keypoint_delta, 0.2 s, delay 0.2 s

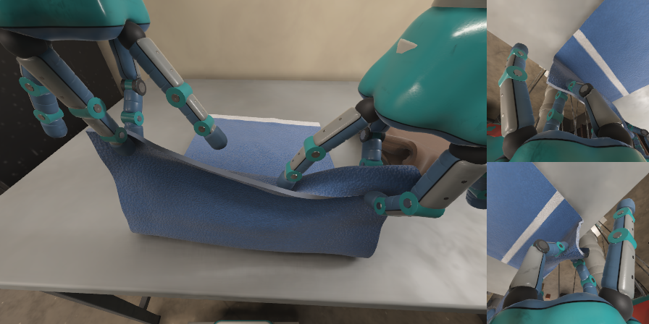R 116 129 101, 0 100 -2, -14 -2 -99, 1, tips 0 -7 120, 85 0 118, 0 7 119, -76 0 121. L -106 94 138, -2 100 -6, 14 6 99, 0, tips 0 5 125, 75 0 122, 0 -7 128, -85 0 117. Base. Head 0 43. Camera 1047, 0 68 73, 100 0 0

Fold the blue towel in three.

R507513544495500470496497479t500518486i500500500m500475480r500500500 L509518558495498461495491462t500470477i500500500m500546461r500500500 B500500500
